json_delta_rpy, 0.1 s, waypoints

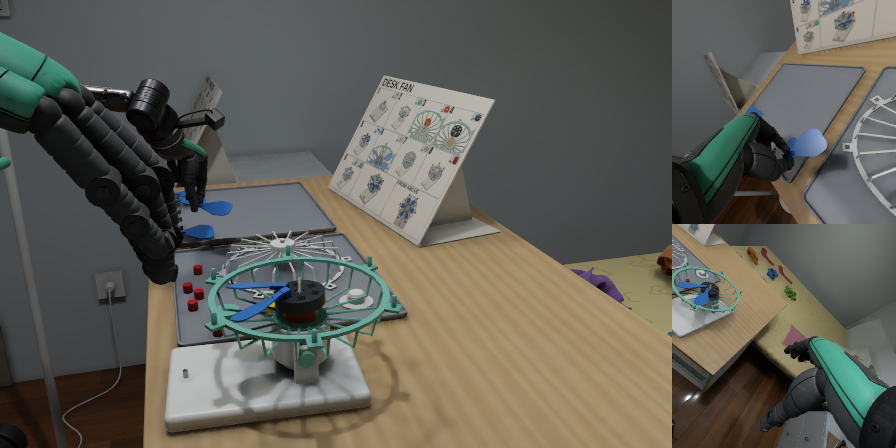R 420 -239 321, 0 0 -100, 91 42 0, 96, tips 15 -12 123, 21 106 124, 4 106 125, -13 107 122, -28 104 102. L 299 563 93, 2 1 -100, -16 -99 -2, 0, tips 15 -37 124, 16 -58 125, 7 -45 64, -10 -42 58, -22 -41 52. Base. Camera 574 -510 442, -2 94 -34, 100 2 -1

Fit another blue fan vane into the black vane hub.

{"right": {"position": {"x": 0.7, "y": 0.0, "z": -0.1}, "rotation": {"roll": 0.4, "pitch": 0.0, "yaw": -0.4}, "thumb": {"thumb_x": 0.0, "thumb_y": 0.1, "thumb_z": 0.0}, "index": {"index_x": 0.0, "index_y": -0.1, "index_z": 0.0}, "ring": {"ring_x": 0.0, "ring_y": -0.1, "ring_z": 0.0}}, "left": {"position": {"x": 51.6, "y": -99.2, "z": 30.0}, "rotation": {"roll": -0.3, "pitch": -0.7, "yaw": -14.6}, "thumb": {"thumb_x": 0.7, "thumb_y": -6.8, "thumb_z": -2.1}, "index": {"index_x": 0.9, "index_y": 7.3, "index_z": -2.6}, "middle": {"middle_x": 0.0, "middle_y": 0.0, "middle_z": -0.2}, "ring": {"ring_x": -0.1, "ring_y": -0.1, "ring_z": -0.1}, "little": {"little_x": 0.5, "little_y": 0.8, "little_z": 0.5}}, "base": {"forward": -0.1, "left": -0.5, "turn_left": 0.0}}
